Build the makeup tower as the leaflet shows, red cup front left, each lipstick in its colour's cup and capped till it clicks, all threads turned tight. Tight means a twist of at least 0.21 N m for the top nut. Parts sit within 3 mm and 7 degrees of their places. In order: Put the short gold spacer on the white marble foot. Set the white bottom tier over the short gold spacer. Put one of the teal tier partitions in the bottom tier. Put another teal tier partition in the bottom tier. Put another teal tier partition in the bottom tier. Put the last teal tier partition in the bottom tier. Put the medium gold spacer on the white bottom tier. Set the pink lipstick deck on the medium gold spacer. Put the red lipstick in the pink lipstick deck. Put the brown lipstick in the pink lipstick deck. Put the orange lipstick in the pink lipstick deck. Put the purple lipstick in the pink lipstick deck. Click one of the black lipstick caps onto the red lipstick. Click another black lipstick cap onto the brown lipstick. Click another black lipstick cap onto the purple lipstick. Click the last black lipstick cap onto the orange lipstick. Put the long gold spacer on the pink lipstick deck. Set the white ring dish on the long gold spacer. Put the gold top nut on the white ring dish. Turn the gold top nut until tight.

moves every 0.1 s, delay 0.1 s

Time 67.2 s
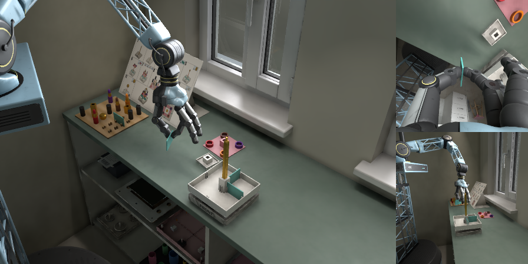C536 R476711537500598479597495476000t500489675i530594676m500509677r470595676e400568591

R530500472500474499500e534493487
R529501473500475499500e535493485
R527502474500476499500e534494484
R526503475500477499500e533497484
R525505475500477499500e526511491
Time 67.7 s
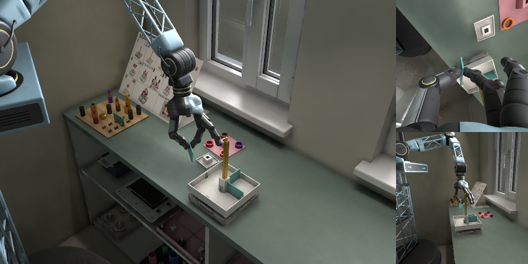C536 R494712521512598482596494528000t500489675i530594676m500509677r470595677e419565584

R524508476501477499500e516532502
R524511478501476499500e516538503
R520512482501478498500e521524495
R515513486501482499500e522512491
R508510492500489499500e513508494
